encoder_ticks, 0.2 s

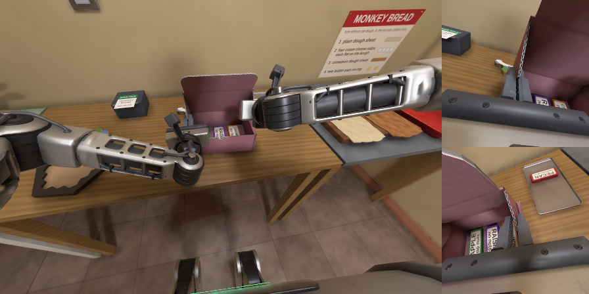R joints 101 44 -110 127 29 -77 102, 511 -148 942, 84 -3 -54, -5 -100 -3, 11. L joints 79 22 -111 114 -12 -98 111, 515 55 917, 99 5 -9, 6 -100 3, 2. Torso joints 341. Base. Head -6 48. Camera 118 -8 1212, 66 -7 -74, -11 -99 0
3192,2546,791,3488,2377,1177,3205,11,2950,2296,780,3349,1913,928,3316,2,341,0,0,2048,1979,2595

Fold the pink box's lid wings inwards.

3190,2549,793,3489,2375,1181,3208,51,2949,2296,781,3348,1916,928,3316,0,341,0,0,2048,1978,2594
